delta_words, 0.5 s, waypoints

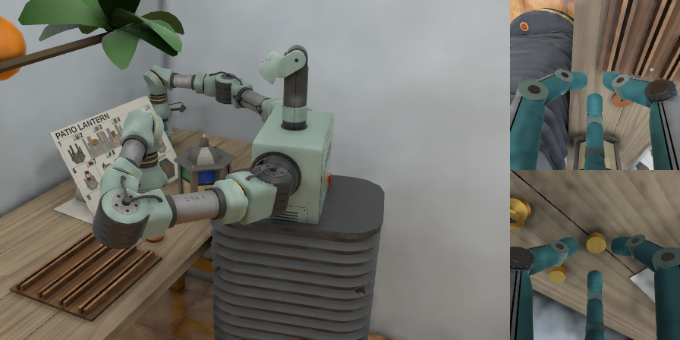R -346 797 1942, 0 100 -1, -21 -1 -98, 39, tips 0 -27 146, 24 14 146, -24 14 146. L -250 695 1185, 0 100 0, -97 0 -22, 19, tips 0 18 146, 15 -9 146, -14 -9 147. Base. Camera 854, 1 43 90, 100 -1 0

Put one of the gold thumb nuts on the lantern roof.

R left 1 down 7 near 2 tipaway 0 open 1t500499500i500500500m500500500 L right 0 open 1t500500500i500500500m500500500 B500500500
